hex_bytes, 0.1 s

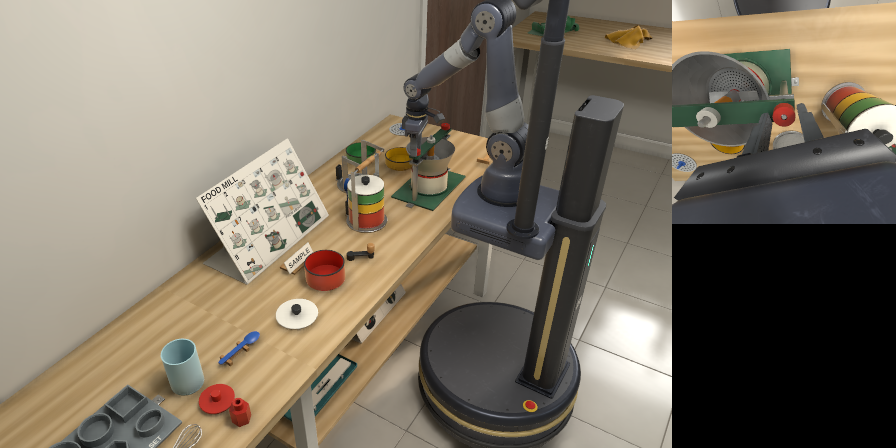R 214 973 1750, 0 100 0, -38 0 -93, 39. Base. Camera 1182, -3 59 81, 100 5 0

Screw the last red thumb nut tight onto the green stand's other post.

8047FE80B7FD806553A61800800800
